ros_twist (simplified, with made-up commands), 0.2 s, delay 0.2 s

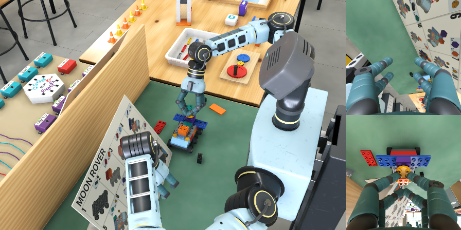R 391 -189 1016, 0 47 -88, -100 0 0, 14, tips 19 -15 130, 19 15 131, -19 5 127, -19 -6 127. L 331 183 1095, -8 -25 -97, 95 -32 1, 43, tips 19 30 131, 19 -29 131, -19 -30 131, -19 30 131. Base. Camera 39 718 1973, 29 -64 -71, -92 -39 -3

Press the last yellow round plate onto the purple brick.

right_twist: {linear: {x: 0.000, y: 0.004, z: 0.002}, angular: {x: 0.00, y: 0.00, z: 0.00}}
right_gripper: {position: 0.000}
right_thumb: {thumb_x: 0.000, thumb_y: 0.000, thumb_z: 0.000}
right_index: {index_x: 0.000, index_y: 0.000, index_z: 0.000}
right_middle: {middle_x: 0.000, middle_y: 0.000, middle_z: 0.000}
right_ring: {ring_x: 0.000, ring_y: 0.000, ring_z: 0.000}
left_twist: {linear: {x: 0.000, y: 0.000, z: 0.000}, angular: {x: 0.00, y: 0.00, z: 0.00}}
left_gripper: {position: 0.043}
left_thumb: {thumb_x: 0.000, thumb_y: 0.000, thumb_z: 0.000}
left_index: {index_x: 0.000, index_y: 0.000, index_z: 0.000}
left_middle: {middle_x: 0.000, middle_y: 0.000, middle_z: 0.000}
left_ring: {ring_x: 0.000, ring_y: 0.000, ring_z: 0.000}
cmd_vel: {linear: {x: 0.000, y: 0.000}, angular: {z: 0.00}}
